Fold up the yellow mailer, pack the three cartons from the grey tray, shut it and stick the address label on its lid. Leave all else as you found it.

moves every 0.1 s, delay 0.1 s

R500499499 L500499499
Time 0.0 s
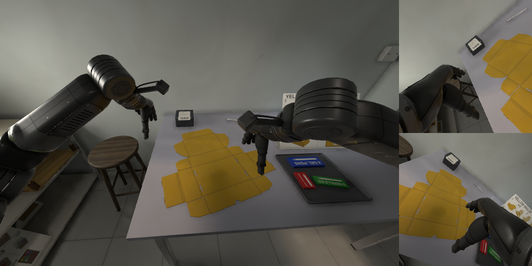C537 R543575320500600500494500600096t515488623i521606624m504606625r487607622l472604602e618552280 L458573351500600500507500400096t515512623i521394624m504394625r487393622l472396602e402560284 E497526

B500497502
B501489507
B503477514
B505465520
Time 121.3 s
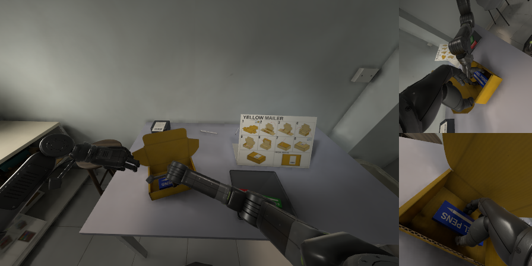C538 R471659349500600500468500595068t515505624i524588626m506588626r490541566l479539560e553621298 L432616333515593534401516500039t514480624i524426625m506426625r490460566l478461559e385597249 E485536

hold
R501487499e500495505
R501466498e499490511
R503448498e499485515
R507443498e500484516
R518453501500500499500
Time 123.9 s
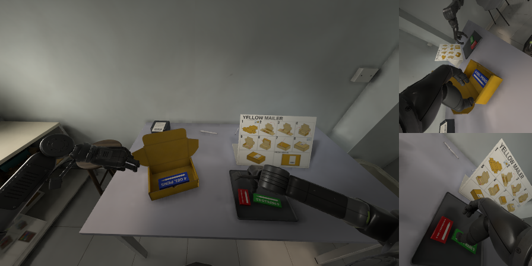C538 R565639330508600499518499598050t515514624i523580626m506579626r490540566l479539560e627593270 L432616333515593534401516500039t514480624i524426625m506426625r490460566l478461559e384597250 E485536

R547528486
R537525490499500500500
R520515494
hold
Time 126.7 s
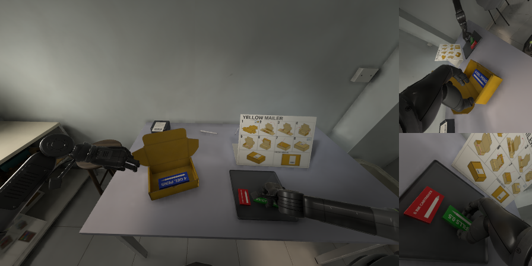C538 R583660324508600498523500597035t515522624i524572625m507572626r490540560l479540554e634577264 L432616333515593534401516500039t514480624i524426625m506426625r490460566l478461559e384597250 E485536

R486451504
R477451506i499496499r500501498l500501499
R466461511500496500500
R458474516500492500500
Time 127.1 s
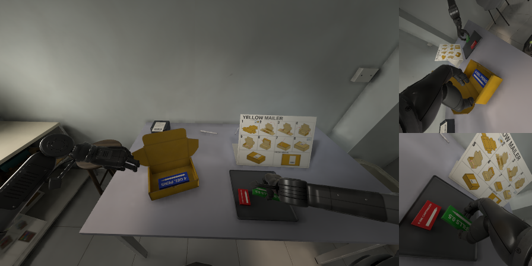C538 R577643326509600498523500597035t515522624i524572625m507572626r490541557l479541552e635569268 L432616333515593534401516500039t514480624i524426625m506426625r490460566l478461559e384597250 E485536

R449485521500489500500r499501499l500501499
R445492524500487500500
R441494525500487500500
R442494525500487500500
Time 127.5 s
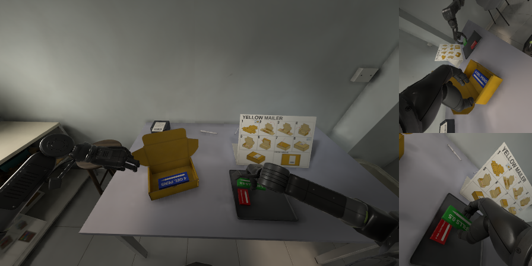C538 R559638334509600499509500600035t515522624i523572625m507572626r490542556l478542551e624597272 L432616333515593534401516500039t514480624i524426625m506426625r490460566l478461559e384597250 E485536

R443494524500487500500
R444494524501487500500
R444495524501487500500e455514535
R443495524501487501500
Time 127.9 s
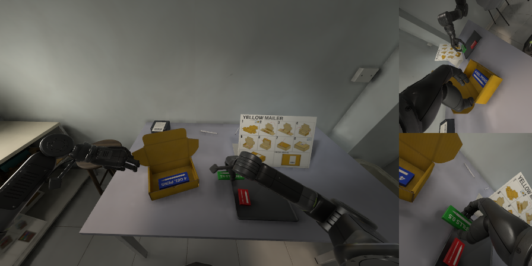C538 R537636343509600501492500600035t515522624i523572625m507572626r490542556l478542551e606611285 L432616333515593534401516500039t514480624i524426625m506426625r490460566l478461559e385597249 E485536

R444495524500487501500
R443495522500487501500
R444496517500488500500
R443498511501490500500
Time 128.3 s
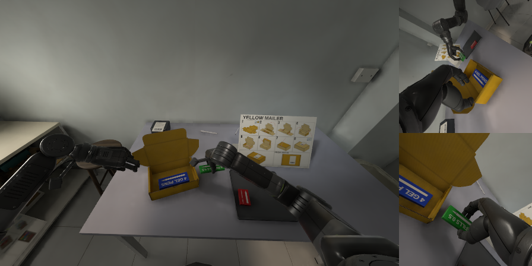C538 R516635352509600502475501597035t515522624i523572625m507572626r490542556l478542551e589613297 L432616333515593534401516500039t514480624i524426625m506426625r490460566l478461559e385597249 E485536

R443500504
R441503498501498501500
R441505493e449502509
R440506490
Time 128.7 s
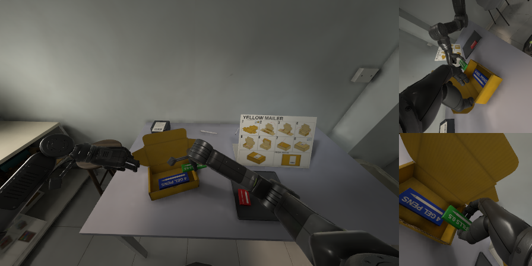C538 R494635353509600503469500595035t515522624i523572625m507572626r490542556l478542551e570614304 L432616333515593534401516500039t514480624i524426625m506426625r490460566l478461559e385597249 E485536

R441506489
R444505488
R463503492
R484500496
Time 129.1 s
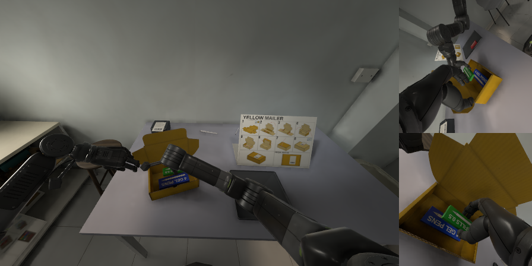C538 R472638349509600503469500595035t515522624i523572625m507572626r490542556l478542551e551614305 L432616333515593534401516500039t514480624i524426625m506426625r490460566l478461559e385597249 E485536

Rt499512498i500496500m499491497r500501500
hold
hold
hold
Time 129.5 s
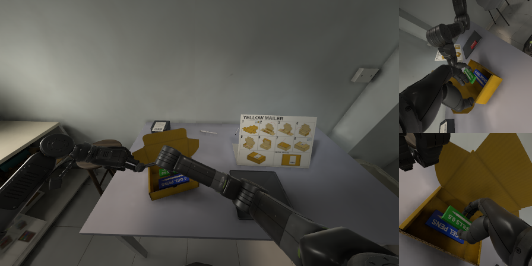C538 R470638349508600503469500595035t515522624i524572625m506571625r490543556l478542551e547614305 L432616333515593534401516500039t514480624i524426625m506426625r490460566l478461559e385597249 E485536

R501518499
R501536499
R502543499
R502533500e505508493
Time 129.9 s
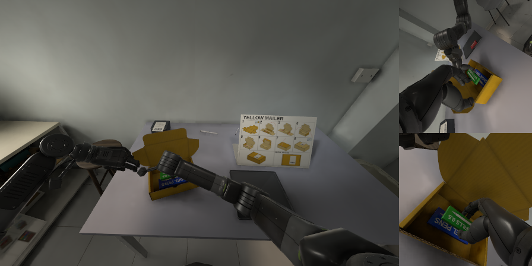C538 R470646349509600503469500595035t514521624i524572625m506571625r490543556l478542551e548616303 L432616333515593534401516500039t514480624i524426625m506426625r490460566l478461559e385597249 E485536

R501523500
R501518500t500510498i500497499m500494498
R501510499t500503500i500499500m500498500
Rt500499500i500501500m500501500
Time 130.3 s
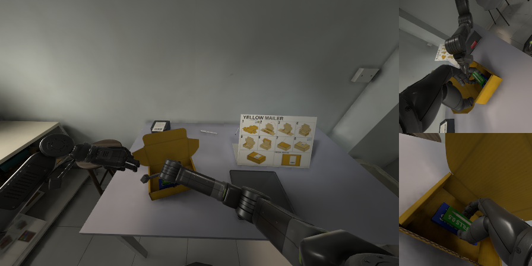C538 R470656349508600503469500595035t514521624i524572625m506572625r490543556l478542551e549619300 L432616333515593534401516500039t514480624i524426625m506426625r490460566l478461559e385597249 E485536

Rt500499500i500502500m500501500
Rt500499500i500503500m500502500
R501500500t500498500i500503500m500502500
Rt500494500i500507501m500506500r500499501l500499501
Ri500509501m500506500r500500503l500500503
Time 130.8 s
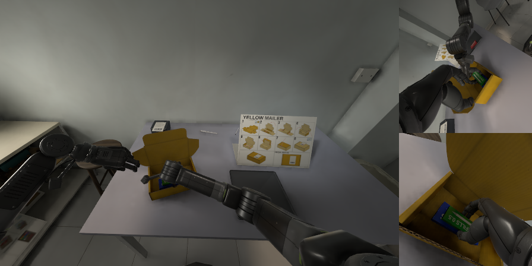C538 R470656349508600503469500595040t514518625i524574625m506574626r490543556l478542551e549619300 L432616333515593534401516500039t514480624i524426625m506426625r490460566l478461559e385597249 E485536

Ri500509500r500499504l500499503
Ri500502500r500497505l501498506
Rt501500500i500498500r500498506l501499503
Rl500500503
